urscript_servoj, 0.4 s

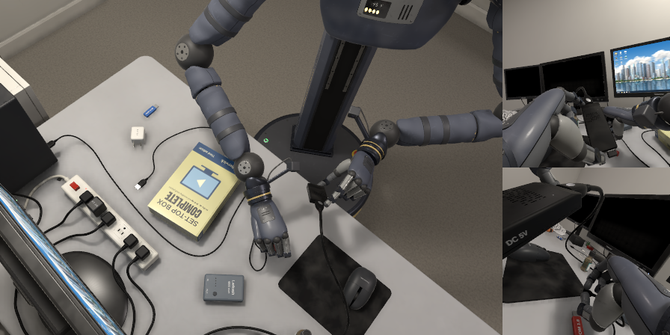R joints 17 38 -50 90 161 10 -107, 559 -123 47, 41 39 -82, 81 27 53, 0, tips 18 34 107, 19 54 109, 7 44 68, -10 42 60, -22 40 54. L joints 25 31 -84 108 -68 -51 133, 433 -54 141, 53 -66 -53, -74 -7 -67, 61, tips 15 5 124, 14 -97 125, 7 -45 63, -10 -43 56, -22 -42 51. Torso joints 739. Base. Camera 880 -230 1028, -48 0 -88, -14 99 7
servoj([0.3029, 0.6583, -0.8736, 1.5661, 2.8150, 0.1664, -1.8722]) # right
rq_move(255) # right
set_thumb([0.018, 0.034, 0.107]) # right
set_index([0.019, 0.054, 0.109]) # right
set_middle([0.007, 0.044, 0.068]) # right
set_ring([-0.010, 0.042, 0.060]) # right
set_little([-0.022, 0.040, 0.054]) # right
servoj([0.4330, 0.5338, -1.4745, 1.8830, -1.1891, -0.8875, 2.3161]) # left
rq_move(93) # left
set_thumb([0.015, 0.005, 0.124]) # left
set_index([0.014, -0.097, 0.125]) # left
set_middle([0.007, -0.045, 0.063]) # left
set_ring([-0.010, -0.043, 0.056]) # left
set_little([-0.022, -0.042, 0.051]) # left
set_torso([0.739])
set_base([0.000, 0.000, 0.0000])

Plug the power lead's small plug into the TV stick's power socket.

servoj([0.3036, 0.6583, -0.8738, 1.5641, 2.8135, 0.1648, -1.8702]) # right
rq_move(254) # right
set_thumb([0.018, 0.039, 0.104]) # right
set_index([0.019, 0.051, 0.107]) # right
set_ring([-0.010, 0.042, 0.061]) # right
set_little([-0.021, 0.041, 0.054]) # right
servoj([0.3812, 0.5566, -1.4515, 1.9189, -0.9801, -0.9029, 2.2629]) # left
rq_move(132) # left
set_thumb([0.014, -0.028, 0.125]) # left
set_index([0.017, -0.065, 0.125]) # left
set_base([0.000, 0.000, -0.0001])
